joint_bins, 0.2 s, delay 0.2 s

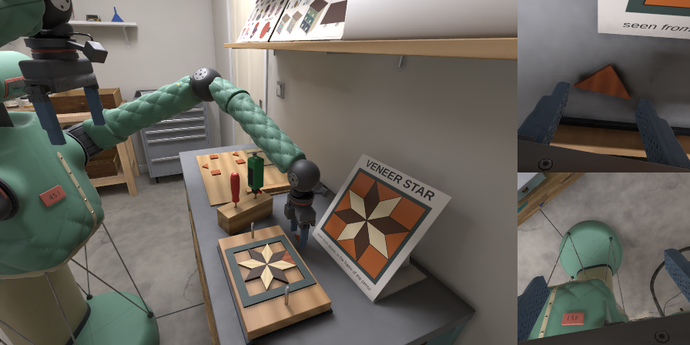R joints 137 55 -86 126 -43 105 -101, 429 -206 410, 0 0 -100, 0 -100 0, 110. L joints 116 7 -130 76 127 -65 66, 894 -63 29, 0 0 -100, 25 -97 0, 64. Torso joints 524. Camera 783 -668 553, -2 89 -45, 100 2 0

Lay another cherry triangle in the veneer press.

128 128 128 128 128 128 128 255 125 129 134 124 124 122 106 148 128
